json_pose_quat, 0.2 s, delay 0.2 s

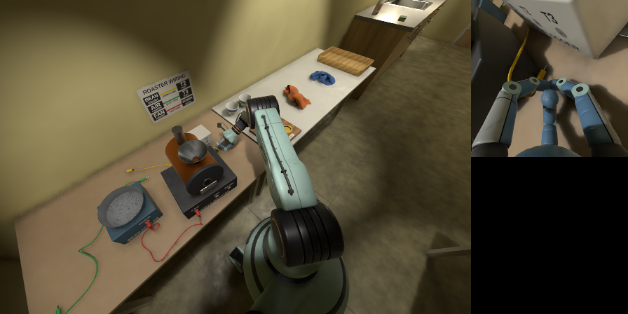R 525 -163 16, 17 79 -59, 10 -61 -79, 7, tips 0 -8 139, 4 3 144, 18 -10 95. Base. Camera 25 160 772, 42 -40 -82, -68 -73 0
{"arm": {"position": [0.525, -0.163, 0.016], "rotation": [0.443, -0.891, -0.007, -0.096], "gripper": 0.007, "thumb": [0.000, -0.008, 0.139], "index": [0.004, 0.003, 0.144], "middle": [0.018, -0.010, 0.095]}, "base": [0.000, 0.000, 0.000]}

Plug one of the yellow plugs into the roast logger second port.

{"arm": {"position": [0.524, -0.174, 0.036], "rotation": [0.478, -0.876, 0.018, -0.065], "gripper": 0.003, "thumb": [0.000, -0.007, 0.139], "index": [0.001, 0.000, 0.141]}}
